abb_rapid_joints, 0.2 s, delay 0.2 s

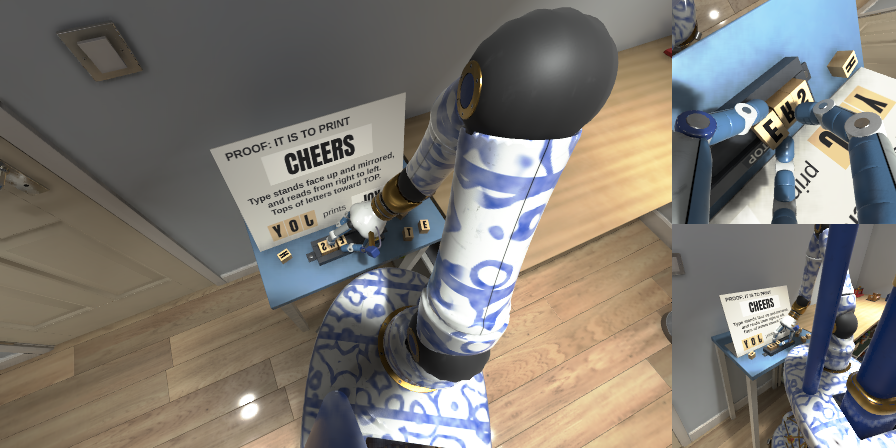R joints -16 20 -8 143 63 46 -112, 285 184 854, -20 58 -79, 50 75 43, 29, tips 0 -24 147, 17 10 145, -21 13 147. Torso joints 489. Base. Head 7 63. Camera 3 158 1493, 45 5 -89, 11 -99 0
MoveAbsJ [-15.6,20.5,-8.2,143.2,62.8,46.1,-111.9], vmax, fine, tool0;
g_MoveTo 29.0;
Set_thumb [0.0,-23.8,146.8];
Set_index [16.6,9.6,145.3];
Set_middle [-20.8,13.0,147.2];
Set_torso [489.0];
Set_base [0.0,0.0,0.0];
Set_head [6.6,62.8];

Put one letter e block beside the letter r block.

MoveAbsJ [-18.0,22.6,-8.7,139.5,57.6,47.7,-102.3], vmax, fine, tool0;
g_MoveTo 14.4;
Set_thumb [0.0,-20.3,145.7];
Set_index [16.1,9.6,145.4];
Set_middle [-17.7,7.1,145.2];
Set_base [0.1,-0.1,0.0];
Set_head [6.5,62.7];
